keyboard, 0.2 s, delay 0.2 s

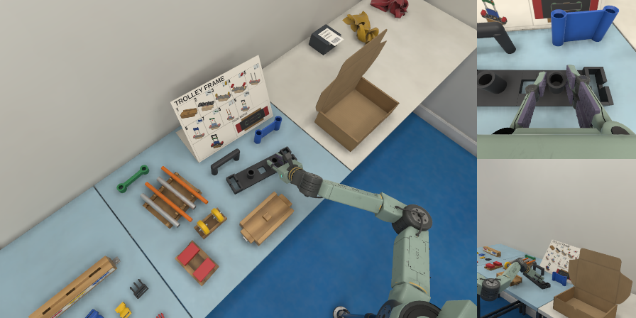R 188 1098 558, -39 62 68, 87 0 50, 34. Base. Camera 1142, 3 89 46, 100 -3 0

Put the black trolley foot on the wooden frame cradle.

> x15
